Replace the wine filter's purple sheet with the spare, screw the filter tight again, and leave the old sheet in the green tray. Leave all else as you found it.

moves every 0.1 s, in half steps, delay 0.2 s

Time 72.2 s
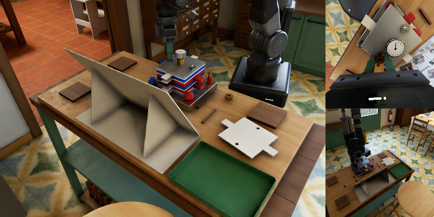C538 R497618484501600500510500400027e577523511

R502490501502548501500
R502478501502590501500
R503466499499612502500
R503460499499616502500
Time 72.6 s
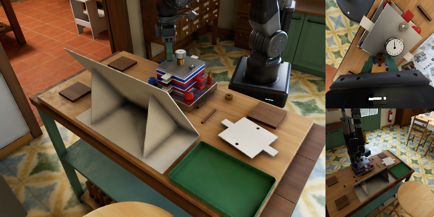C538 R497618484501600500495500400039e577523511

R502458501500616500500
R502464501500616500500
R500476500500616500500
R503488499500616500500
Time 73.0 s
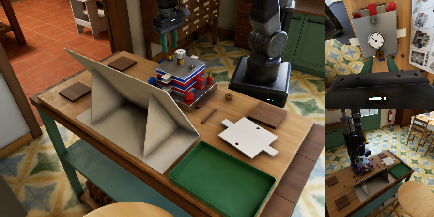C538 R497611484500600500430500429039e580522513

R502496501500616500500
R502498501500614500500
R502500501500614500500
R503498499500616500500
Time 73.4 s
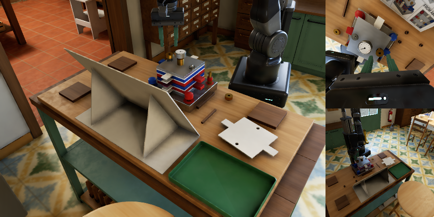C538 R497607484500600500401500517039e581522513

R503498499500616500500
R500500500500616500500
R500502500500616500500
R502506501500616500500
